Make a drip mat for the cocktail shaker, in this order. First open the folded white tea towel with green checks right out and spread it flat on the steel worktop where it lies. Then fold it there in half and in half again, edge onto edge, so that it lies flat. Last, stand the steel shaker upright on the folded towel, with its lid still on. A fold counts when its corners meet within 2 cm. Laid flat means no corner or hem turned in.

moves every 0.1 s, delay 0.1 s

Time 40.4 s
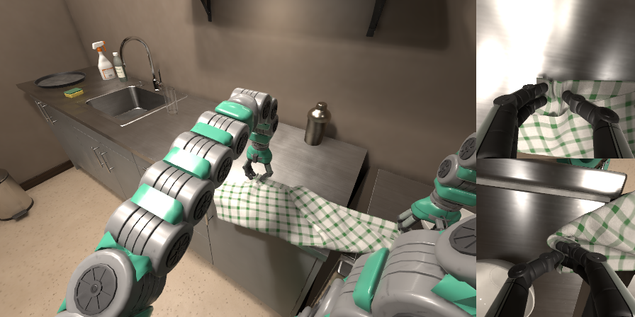C539 R625640333500600500409500542000t500501643i512508647m488513643e602530290 L519645400499600501587501451020t500518645i512482646m488480646e492563345

L503503498t500497501i500504501m500504501
L503503498t500497501i500504501m500504501
L503503498t500497501i500504501m500504501
Lt500496500i500505500m500504500
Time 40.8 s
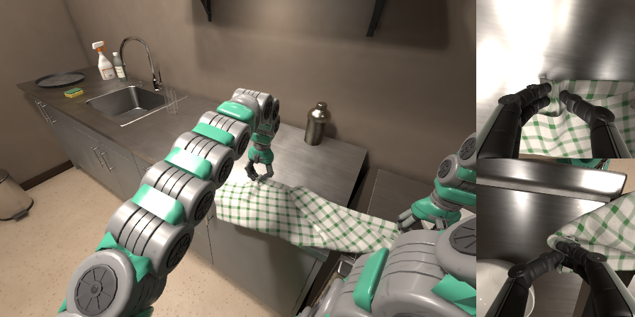C539 R625640333500600500409500542000t500501643i512508647m488513643e602530290 L521645399499600501587501451010t500513645i512487646m488485646e493562344

Lt500496500i500505500m500505500
Lt500495500i500505500m500505500
L500502500i500500501
Lt500501500i500499500m500505500
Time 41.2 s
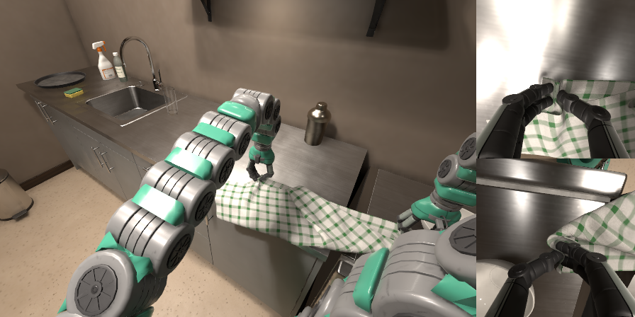C539 R625640333500600500409500542000t500501643i512508647m488513643e602530290 L521645399499600501587501451003t500510646i512490647m488490646e493562344

L499502500m500505500
L499501500i500500499m500506499
L499500500m500506500
L500498500t500499500m500506500
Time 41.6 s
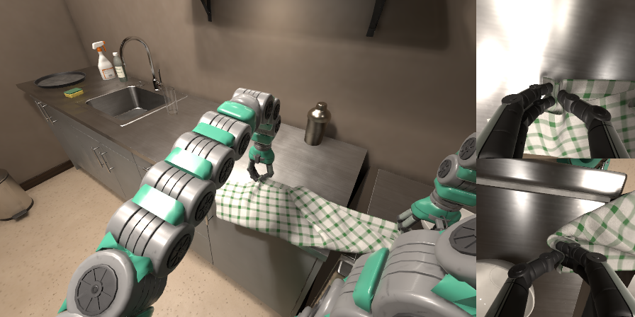C539 R625640334500600500409500542000t500501643i512508647m488513643e602530290 L521645399499600500587501451003t500511646i512489647m488494647e493562344

L500495500m500501500
L500493500t500483492i500512495m500512493
L499493500t500468480i500524488m500523485
L499496500t500461470i500531482m500532478
